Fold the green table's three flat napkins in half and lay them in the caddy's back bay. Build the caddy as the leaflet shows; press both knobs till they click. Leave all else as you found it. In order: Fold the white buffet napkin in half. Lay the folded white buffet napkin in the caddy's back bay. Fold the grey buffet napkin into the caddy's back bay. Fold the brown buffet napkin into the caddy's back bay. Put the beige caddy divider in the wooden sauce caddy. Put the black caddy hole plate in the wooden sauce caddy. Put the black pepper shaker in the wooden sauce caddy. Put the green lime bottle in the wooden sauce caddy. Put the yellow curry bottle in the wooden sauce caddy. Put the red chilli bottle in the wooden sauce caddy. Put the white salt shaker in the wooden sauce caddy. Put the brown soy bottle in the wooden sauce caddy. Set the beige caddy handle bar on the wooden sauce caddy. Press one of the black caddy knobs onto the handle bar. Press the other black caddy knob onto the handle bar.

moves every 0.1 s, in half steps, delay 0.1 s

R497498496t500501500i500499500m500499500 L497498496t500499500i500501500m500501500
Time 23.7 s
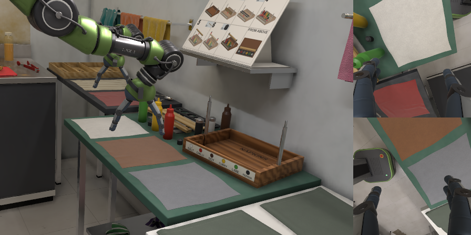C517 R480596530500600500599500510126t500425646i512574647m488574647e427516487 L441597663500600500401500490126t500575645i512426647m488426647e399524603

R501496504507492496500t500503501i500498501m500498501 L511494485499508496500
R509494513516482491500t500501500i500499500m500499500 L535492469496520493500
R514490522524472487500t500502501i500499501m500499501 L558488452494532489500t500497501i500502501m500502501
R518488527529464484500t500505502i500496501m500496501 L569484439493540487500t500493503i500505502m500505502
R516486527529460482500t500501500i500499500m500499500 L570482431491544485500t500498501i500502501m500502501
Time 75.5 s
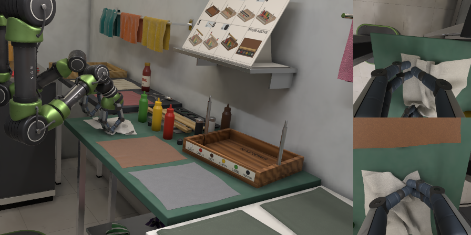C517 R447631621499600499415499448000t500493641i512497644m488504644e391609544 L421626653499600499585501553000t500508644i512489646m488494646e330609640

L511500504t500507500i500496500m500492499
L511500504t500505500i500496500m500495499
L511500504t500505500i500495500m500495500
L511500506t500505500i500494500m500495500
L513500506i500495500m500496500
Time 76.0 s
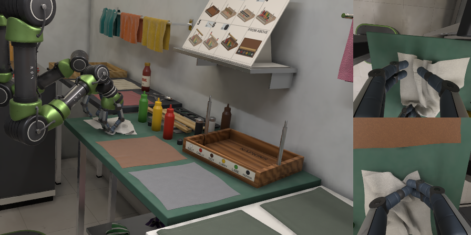C517 R447631621499600499415499448000t500493641i512498644m488504644e391609544 L423626654499600499585501553020t500520645i512483647m488482647e332609640

L513500506t500504500i500495500m500495500
L513498506t500503501i500495500
L511498506t500504501i500495500m500496500
L511500506t500504500i500495500m500496500
L511500504t500504500i500496500m500496500
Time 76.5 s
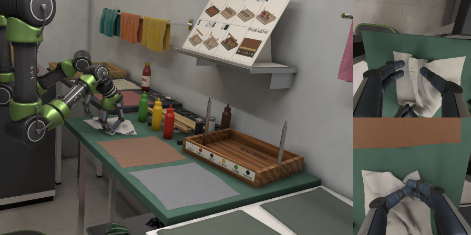C517 R447631621499600499415499448000t500493641i512498644m488504644e391609544 L426626655499600499585501553033t500525646i512476647m488476647e335609640

L511500504t500504500i500495500m500495500
L511500506t500504500
L511500506502500498500t500505500i500495500m500495500
L511500506
L511500504t500505500i500495500m500495500
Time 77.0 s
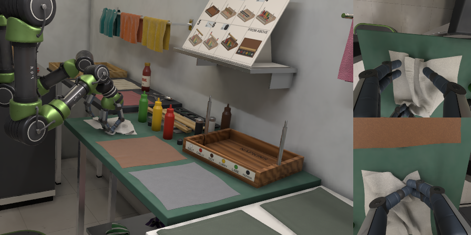C517 R447631621499600499415499448000t500493641i512498644m488504644e391609544 L428626656499600499585501553045t500532646i512469647m488470647e337609640

L509500504
L507500503t500505500i500495500m500494500
L505500503t500504500i500496500m500496500
L502506502
L502514500
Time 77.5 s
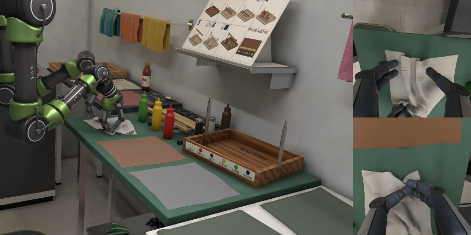C517 R447631621499600499415499448000t500493641i512498644m488504644e391609544 L430626657500600500585500553058t500538645i512463647m488463647e338609641

L500520500
L500522498
L500520498
L500516498
L500512500
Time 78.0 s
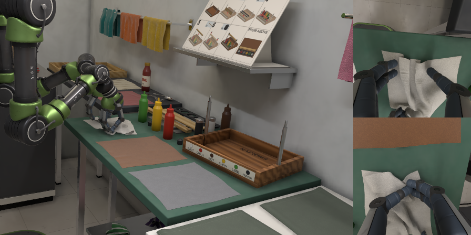C517 R447631621499600499415499448000t500493641i512498644m488504644e391609544 L430629657500600500585500553060t500539645i512462647m488462647e337609640

L500508500
hold
hold
hold
L498502500
L498504500
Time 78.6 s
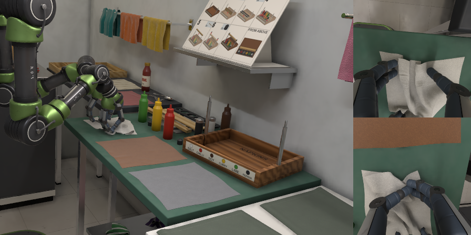C517 R447631621499600499415499448000t500493641i512498644m488504644e391609544 L430631657500600500585500553060t500539645i512462647m488462647e336609640

L498506500
L500508500
Lm500499500
Ri500487493 L500506500
hold
hold
hold
Li500499500
hold
Lm500499500
hold
Lt500501500
Li500500501
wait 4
Lt500510501i500490501m500490501
Lt500522500i500479500m500479500
Lt500525499i500475499m500476499
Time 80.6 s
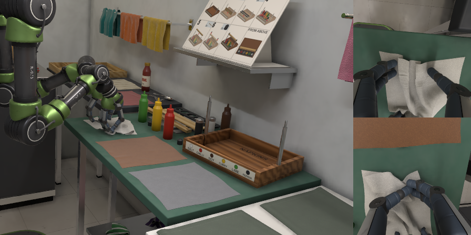C517 R447631621499600500415499448000t500493641i512497644m488504644e391609544 L430631657500600500585500553067t500544646i512460647m488459647e337609640

Lt500516498i500475498m500477498
Lt500502499i500480497m500484497
Lt500495500i500485497m500497499
L498504498t500496501i500496499m500503501
L498504498t500487503i500514503m500513503
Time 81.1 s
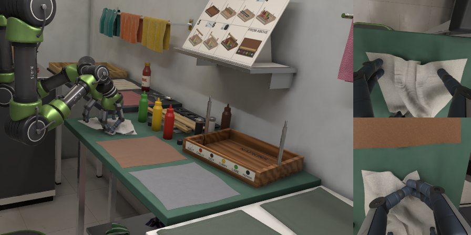C517 R447631621499600499415499448000t500493641i512497644m488504644e391609544 L430632657500600500585500553111t500561645i512432645m488435645e336609640

L498506498t500479502i500524503m500519503
Lt500477501i500523502m500521503
Li500519501m500518501
L500508500t500488499i500514500
Lt500496500i500507500m500509500
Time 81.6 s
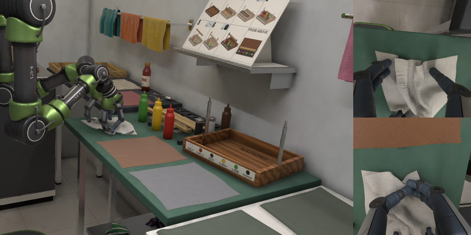C517 R447631621499600500415499448000t500493641i512497644m488504644e391609544 L430631657500600500585500553078t500544646i512451647m488448647e336609640

L500508502t500511502i500493502m500495502
Lt500526501i500478501m500485501
Lt500531499i500474499m500481500
L496510499t500522498i500472497m500480498
L493510497t500511498i500472494m500487498
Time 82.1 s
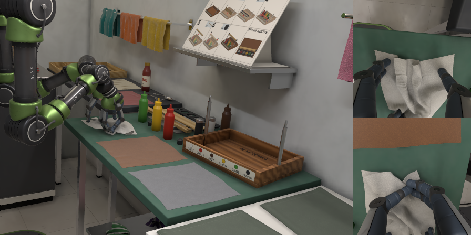C517 R447631621499600500415499448000t500493641i512497643m488504644e391609544 L431631657500600500585500553112t500568647i512444650m488434648e337609640

Li500475492m500494498
Lt500502499i500486493m500498499
Li500501500
Li500508503
Li500509504
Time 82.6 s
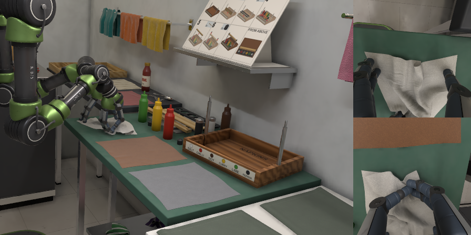C517 R447631621499600499415499448000t500493641i512497643m488504644e391609544 L430632657500600500585500553126t500575645i512419644m488426646e336609640

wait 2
R500500498
R498494498500498500500 Li500502501
R498486498 Li500503501
R498478498
R495472497t500514493
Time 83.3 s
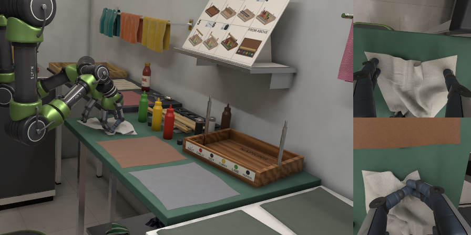C517 R447631620499600499415499447000t500493641i512497643m488504644e391609544 L430632657500600500585500553126t500575645i512425646m488426646e336609640

R494470491
R491474485
R488478480
R487482478 Li500503500
R485486474
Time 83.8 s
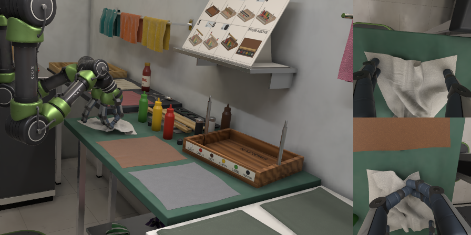C517 R446626619499600500415499447000t500493641i512496643m488504644e391609544 L430632657500600500585500553126t500575645i512425646m488426646e336609640

R485488474
R482492473 Li500501501
R482496473
R482500471
R482500473 Li500500501m500500501
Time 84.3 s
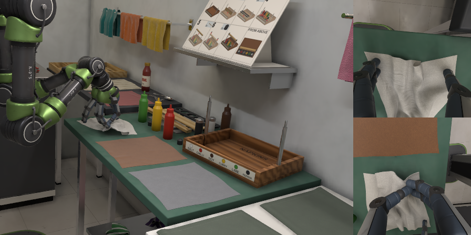C517 R443624614499600499415499447000t500493641i512496643m488504644e389609540 L430632657500600500585500553126t500575645i512427647m488426646e336609640

R480504473
R483504475
R484506479
R486506482
R489504488 Li500499499
